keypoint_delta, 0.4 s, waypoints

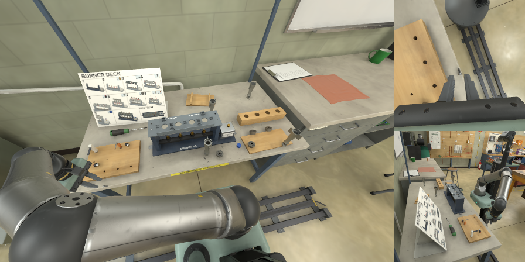R -426 581 167, 26 96 -2, -7 0 -100, 19. Base. Camera 636, 0 80 60, 100 0 0

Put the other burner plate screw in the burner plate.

R501539494492501510504501510
